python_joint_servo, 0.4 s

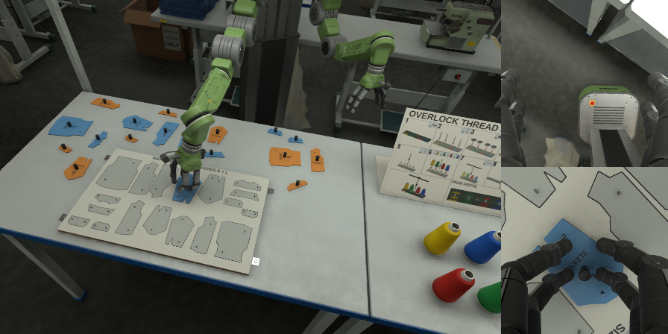R joints 33 52 27 8 141 89 -71, 607 -607 39, 7 -29 -95, -97 -23 0, 24, tips 18 -20 147, 18 20 146, -18 20 147, -18 -20 147. L joints 0 -27 72 80 116 153 -154, 467 194 85, 18 0 -98, 0 -100 0, 126, tips 18 74 147, 18 -74 147, -18 -74 147, -18 74 147. Torso joints 694. Base. Camera 1244 -649 826, -61 27 -75, 34 94 6
right.servo_j([0.583, 0.910, 0.470, 0.146, 2.469, 1.552, -1.232])
right.gripper.move(0.024)
right.move_thumb(0.018, -0.020, 0.147)
right.move_index(0.018, 0.020, 0.146)
right.move_middle(-0.018, 0.020, 0.147)
right.move_ring(-0.018, -0.020, 0.147)
left.servo_j([-0.003, -0.464, 1.254, 1.394, 2.019, 2.674, -2.696])
left.gripper.move(0.126)
left.move_thumb(0.018, 0.074, 0.147)
left.move_index(0.018, -0.074, 0.147)
left.move_middle(-0.018, -0.074, 0.147)
left.move_ring(-0.018, 0.074, 0.147)
torso.move(0.694)
base.move(0.000, 0.000, 0.000)

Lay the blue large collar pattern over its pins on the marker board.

right.servo_j([0.581, 0.891, 0.497, 0.169, 2.454, 1.593, -1.254])
right.move_index(0.018, 0.020, 0.147)
left.servo_j([-0.003, -0.466, 1.261, 1.390, 2.016, 2.678, -2.700])
torso.move(0.693)
